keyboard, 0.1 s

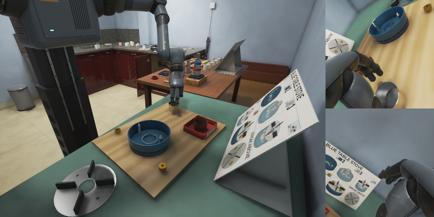R 70 -133 502, 0 100 0, 83 0 -56, 96, tips 17 -13 122, 29 106 124, 6 107 125, -18 107 121. L 53 348 745, 0 100 1, -2 -1 100, 69, tips 16 -4 124, 27 -89 125, 6 -89 125, -13 -41 67. Camera 424, 0 47 88, 100 1 0

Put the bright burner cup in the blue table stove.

L> d1 f7
